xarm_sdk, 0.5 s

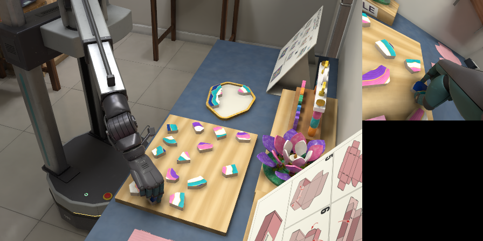R 699 -410 838, 3 -1 -100, 96 -29 3, 8, tips 15 28 122, 15 70 123, 7 32 71, -8 28 65, -17 30 57. Base. Camera 1160 -957 1682, -44 65 -62, 83 56 0
arm.set_servo_cartesian([698.5, -409.7, 837.7, 178.3, 0.1, 72.9])
arm.set_gripper_position(71)
arm.move_thumb(15.4, 28.3, 121.9)
arm.move_index(15.3, 70.5, 122.9)
arm.move_middle(6.8, 31.7, 71.2)
arm.move_ring(-7.8, 27.9, 65.0)
arm.move_little(-16.9, 30.4, 57.0)
base.move(0.0, 0.0, 0.0)

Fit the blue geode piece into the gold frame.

arm.set_servo_cartesian([696.9, -371.2, 863.1, 178.2, 0.0, 65.4])
arm.set_gripper_position(0)
arm.move_thumb(16.4, 40.9, 117.4)
arm.move_index(17.3, 56.8, 119.9)
arm.move_middle(6.8, 32.6, 69.4)
arm.move_ring(-7.8, 29.0, 63.1)
arm.move_little(-16.4, 30.5, 57.5)
